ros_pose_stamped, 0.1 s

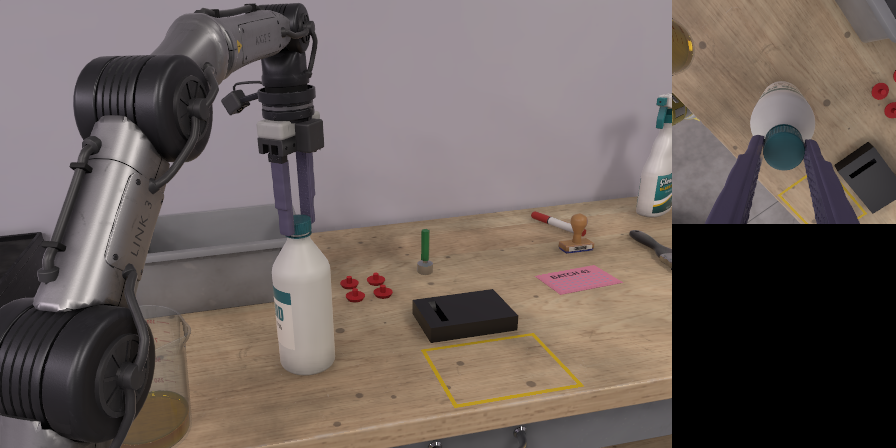R 456 -223 221, 2 -1 -100, 72 -70 2, 35. Camera -249 -156 487, 92 -15 -36, -18 -98 -5
pose: {position: {x: 0.4561, y: -0.2235, z: 0.2205}, orientation: {x: 0.921, y: 0.390, z: 0.007, w: 0.008}}
gripper: {position: 0.0348}

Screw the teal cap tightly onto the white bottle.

pose: {position: {x: 0.4563, y: -0.2236, z: 0.2040}, orientation: {x: 0.927, y: 0.374, z: 0.002, w: -0.001}}
gripper: {position: 0.0240}
